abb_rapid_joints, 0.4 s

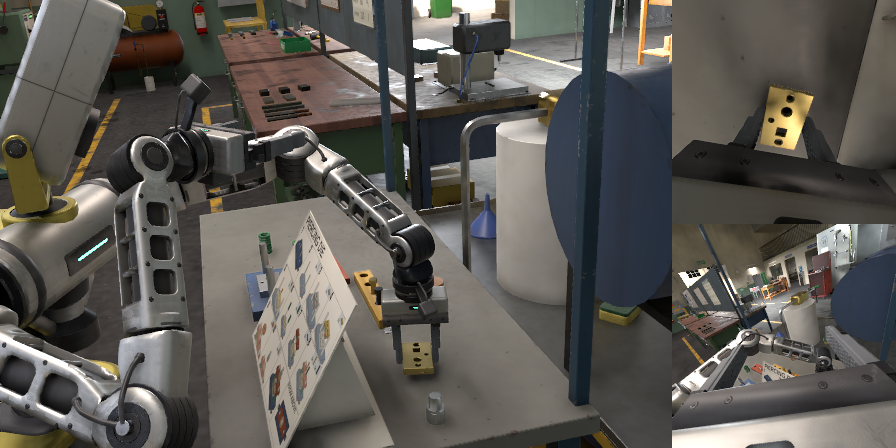R joints 72 11 -33 125 -122 69 30, 363 86 475, 38 92 -7, 92 -38 -4, 110. L joints 99 35 -125 74 -74 64 -45, 531 252 29, 0 0 -100, -98 -19 0, 52. Torso joints 430. Base. Camera 719 -791 703, -27 89 -37, 96 25 -9
T_ROB_R: MoveAbsJ [71.6,10.9,-33.4,125.4,-122.3,68.9,30.2], vmax, fine, tool0;
T_ROB_R: g_MoveTo 110.0;
T_ROB_L: MoveAbsJ [98.6,35.0,-124.7,74.4,-73.9,63.7,-45.3], vmax, fine, tool0;
T_ROB_L: g_MoveTo 51.8;
Set_torso [430.5];
Set_base [0.0,0.0,0.0];

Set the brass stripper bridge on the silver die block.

T_ROB_R: MoveAbsJ [71.8,10.8,-33.3,125.3,-122.2,69.0,30.3], vmax, fine, tool0;
T_ROB_L: MoveAbsJ [108.0,40.4,-125.3,80.7,-71.8,69.9,-28.0], vmax, fine, tool0;
T_ROB_L: g_MoveTo 41.7;
Set_torso [429.7];
Set_base [0.1,0.0,0.0];
